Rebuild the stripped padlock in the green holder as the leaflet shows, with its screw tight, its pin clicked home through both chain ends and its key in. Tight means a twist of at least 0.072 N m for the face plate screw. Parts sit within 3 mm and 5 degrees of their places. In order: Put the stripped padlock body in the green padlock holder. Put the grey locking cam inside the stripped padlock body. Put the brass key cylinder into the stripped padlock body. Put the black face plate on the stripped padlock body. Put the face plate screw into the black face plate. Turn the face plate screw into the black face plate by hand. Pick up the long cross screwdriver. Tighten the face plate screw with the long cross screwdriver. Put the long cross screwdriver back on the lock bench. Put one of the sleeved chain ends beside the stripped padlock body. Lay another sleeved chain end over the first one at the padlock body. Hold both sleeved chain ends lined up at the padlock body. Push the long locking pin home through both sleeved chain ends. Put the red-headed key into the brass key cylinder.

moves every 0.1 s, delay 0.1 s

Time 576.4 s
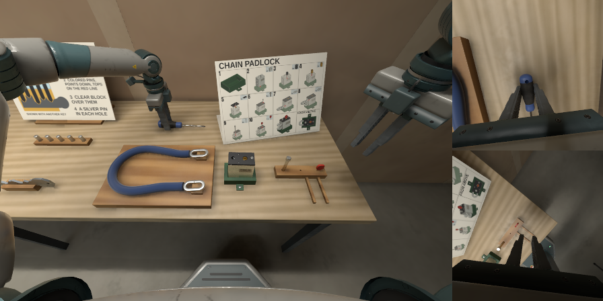C550 R582581320500600500550500413021e654520274 L434627391500600500497500600033e386534325 E500550

hold
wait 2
L499496504500508500500
L500492510500517500500
L502491519500531500500
L503493525500542499500
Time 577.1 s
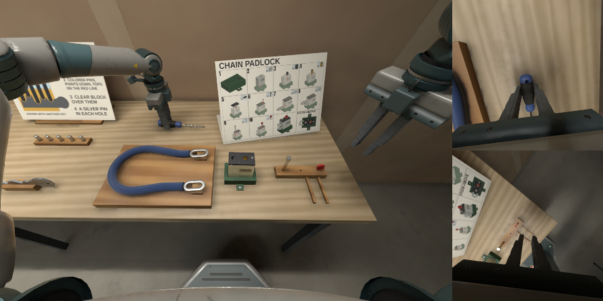C550 R583581320500600500550500413021e654520274 L434626392499600499505501600032e387534326 E500550

L503496530500549499500e524512513
L502498531500552499500
L503498532501552499500
L503499531501552500500
L503499530501549500500
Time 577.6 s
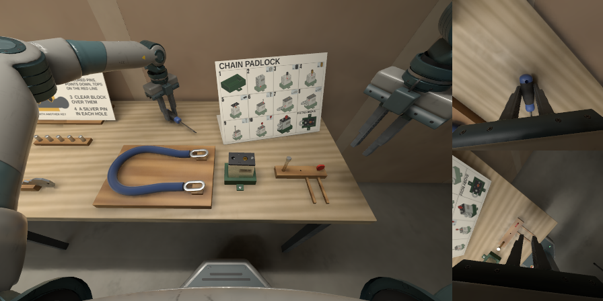C550 R582581320500600500550500413021e654520274 L435625404500600499567501575033e396539331 E500550

L502500527501545500500
L501503519501532500500
L500507510501520500500
L499507504
hold
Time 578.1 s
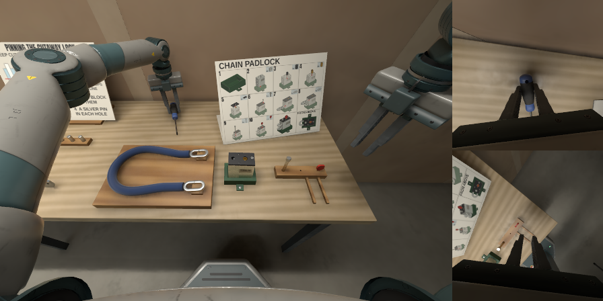C550 R582581320500600500550500413021e654520274 L436627415500600500597500525032e407545336 E500550

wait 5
L499499498
hold
hold
L499500498
L499503498
L499504498
L499499499
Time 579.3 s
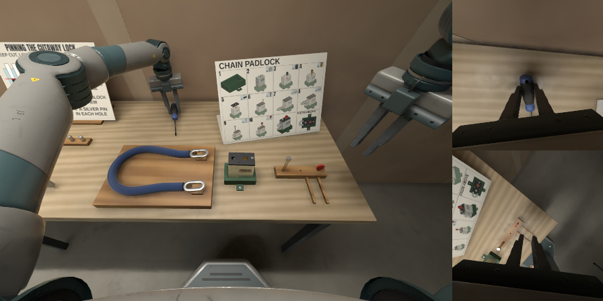C550 R582581320500600500550500413021e654520274 L436627415500600500597500524032e407546336 E500550

L499498498
hold
L499498498
hold
hold
L500499499500500500524
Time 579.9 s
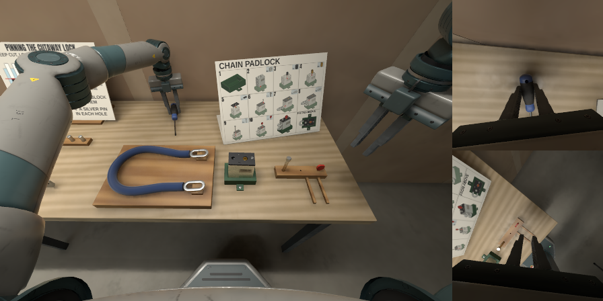C550 R582581320500600500550500413021e654520274 L436627415500600500597500523032e407546336 E500550

hold
hold
L499499498
hold
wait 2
L499492499
